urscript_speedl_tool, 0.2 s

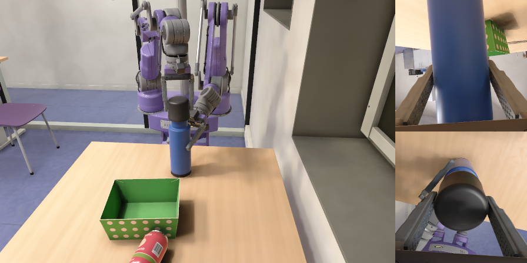R -64 370 877, 0 100 0, -100 0 -9, 72. L -66 508 872, -48 42 -77, 85 0 -53, 73. Camera 634, 0 47 88, 100 0 0

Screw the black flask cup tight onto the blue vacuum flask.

speedl(in_tool([-0.001, 0.001, 0.079, 0.00, 0.00, 0.00]), a=5) # right
rq_move(57) # right
speedl(in_tool([0.000, 0.000, 0.000, 0.00, 0.00, 0.00]), a=5) # left
rq_move(55) # left
